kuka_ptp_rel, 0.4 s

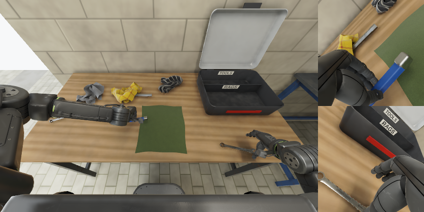R joints -45 37 38 139 39 -70 22, 306 -405 103, 0 0 -100, 97 -24 0, 81, tips 13 -10 103, 18 89 104, 3 90 105, -11 90 102, -24 88 86. L joints 85 43 -120 119 27 -63 99, 472 136 57, 0 0 -100, -100 3 0, 10, tips 14 -26 104, 16 -49 106, 4 -48 105, -10 -44 102, -24 -44 92. Torso joints 768. Base. Head 0 52. Camera 127 0 612, 62 0 -79, 0 -100 0

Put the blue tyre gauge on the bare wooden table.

R: PTP_REL {A1 -0.05, A2 -0.05, A3 0.02, A4 0.03, A5 -0.01, A6 0.04, A7 -0.02}
L: PTP_REL {A1 -1.60, A2 -12.36, A3 4.14, A4 -8.15, A5 5.13, A6 -4.09, A7 0.85}
L: GRIP(0.0)
